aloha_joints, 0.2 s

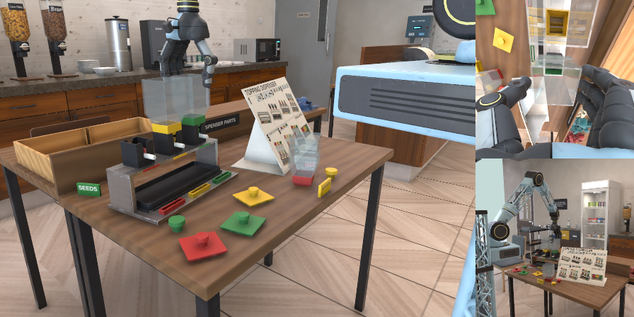R joints 0 35 22 100 -17 47 8, 713 198 306, 2 1 -100, 92 38 2, 90, tips 0 -58 176, 30 56 178, 0 56 178, -30 55 178. Torso joints 614. Base. Camera -181 686 409, 76 -56 -33, -59 -81 -1
[-0.006, 0.615, 0.386, 1.743, -0.295, 0.817, 0.135, 0.59, 0.000, -0.058, 0.176, 0.030, 0.056, 0.178, 0.000, 0.056, 0.178, -0.030, 0.055, 0.178, 0.614, 0.000, 0.000, 0.000]

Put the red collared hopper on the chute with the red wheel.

[-0.001, 0.594, 0.393, 1.734, -0.284, 0.845, 0.127, 0.59, 0.000, -0.059, 0.175, 0.030, 0.056, 0.178, 0.000, 0.056, 0.178, -0.030, 0.056, 0.178, 0.614, 0.000, 0.000, 0.000]
